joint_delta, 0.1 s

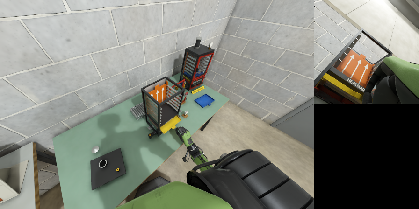R joints -12 19 55 74 23, 413 -277 833, 95 25 -20, 21 1 98, 0, tips 17 39 106, 19 51 108, 7 44 69, -10 41 61. Torso joints 764. Base. Head -20 49. Camera 123 -27 1516, 62 -23 -76, -35 -94 0

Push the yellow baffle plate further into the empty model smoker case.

R539483439549495500t500501499i500498499m500500500r500500500 B500500500 E500500
